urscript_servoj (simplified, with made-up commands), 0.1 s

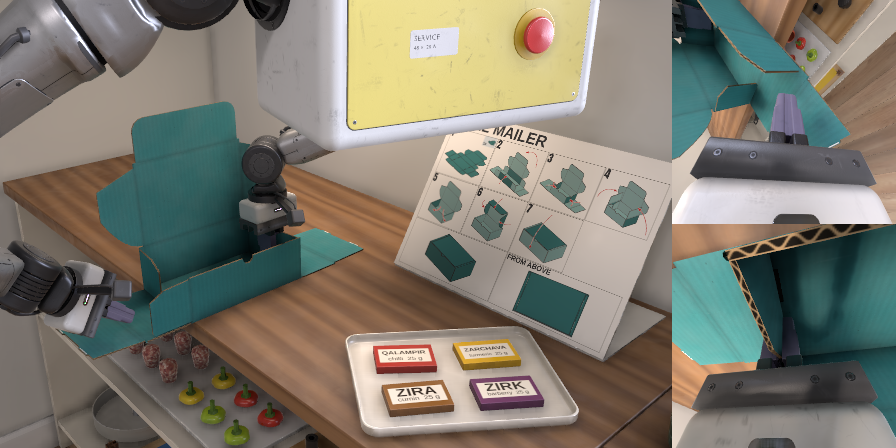R joints 54 8 -93 61 63 -69 42, 507 -18 826, -5 -1 -100, -30 95 0, 3. L joints 8 60 -55 98 111 -23 21, 356 281 848, 30 -70 -65, -44 50 -74, 0. Torso joints 503. Base. Camera -639 409 1402, 83 -40 -39, -44 -90 0
right: servoj([0.9432, 0.1429, -1.6199, 1.0677, 1.0963, -1.2079, 0.7258])
right: rq_move(248)
left: servoj([0.1413, 1.0545, -0.9624, 1.7123, 1.9300, -0.4101, 0.3676])
left: rq_move(255)
set_torso([0.503])
set_base([0.000, 0.000, 0.0000])

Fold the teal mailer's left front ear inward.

right: servoj([0.9382, 0.1375, -1.6219, 1.0567, 1.1022, -1.2095, 0.7155])
right: rq_move(255)
left: servoj([0.0783, 1.0816, -0.9643, 1.7878, 1.8805, -0.4884, 0.1646])
left: rq_move(254)
set_base([0.000, 0.000, 0.0004])
